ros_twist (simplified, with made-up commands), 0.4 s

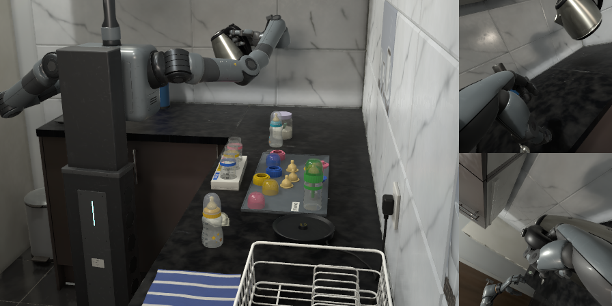R 650 -252 418, -47 88 -7, 88 47 -8, 0, tips 40 63 105, 24 46 114, 6 29 97, -12 33 66. L 508 189 193, 23 -38 -89, -91 24 -34, 68, tips 16 -4 123, 27 -88 125, 6 -89 125, -13 -40 67. Base. Camera -1732 -926 727, 91 26 -32, 27 -96 -1

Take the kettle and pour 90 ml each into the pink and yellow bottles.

right_twist: {linear: {x: 0.001, y: 0.002, z: 0.001}, angular: {x: 0.02, y: -0.02, z: -0.01}}
right_gripper: {position: 0.000}
right_thumb: {thumb_x: 0.000, thumb_y: 0.000, thumb_z: 0.000}
right_index: {index_x: 0.000, index_y: 0.000, index_z: 0.000}
right_middle: {middle_x: 0.000, middle_y: 0.000, middle_z: 0.000}
right_ring: {ring_x: 0.000, ring_y: 0.000, ring_z: 0.000}
left_twist: {linear: {x: 0.000, y: 0.000, z: 0.000}, angular: {x: 0.00, y: 0.00, z: 0.00}}
left_gripper: {position: 0.068}
left_thumb: {thumb_x: 0.000, thumb_y: 0.000, thumb_z: 0.000}
left_index: {index_x: 0.000, index_y: 0.000, index_z: 0.000}
left_middle: {middle_x: 0.000, middle_y: 0.000, middle_z: 0.000}
left_ring: {ring_x: 0.000, ring_y: 0.000, ring_z: 0.000}
cmd_vel: {linear: {x: 0.000, y: 0.000}, angular: {z: -0.002}}
